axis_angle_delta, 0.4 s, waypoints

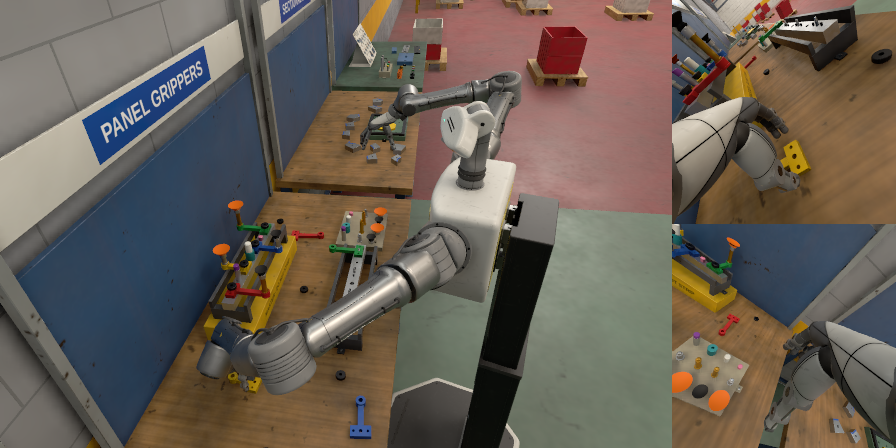R 501 -550 333, 0 0 -100, 98 20 0, 104, tips 9 -10 133, 25 112 135, 7 113 135, -11 113 131. L 524 406 46, 0 0 -100, -17 98 0, 67, tips 12 -9 134, 25 -92 136, 7 -93 135, -11 -43 71. Base. Camera -73 989 1134, 37 -72 -58, -90 -42 -5

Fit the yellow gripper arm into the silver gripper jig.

right position: 0.0 0.0 0.0; rotation: 0.63 0.78 -0.02 0.1; thumb: 0.0 0.0 0.0; index: 0.0 0.0 0.0; ring: 0.0 0.0 0.0
left position: 0.2 0.0 -2.9; rotation: 0.02 0.10 -0.99 0.5; gripper: 6.7; thumb: 0.0 0.0 0.0; index: 0.0 0.0 0.0; middle: 0.0 0.0 0.0; ring: 0.0 0.0 0.0
base: 0.0 0.0 0.0
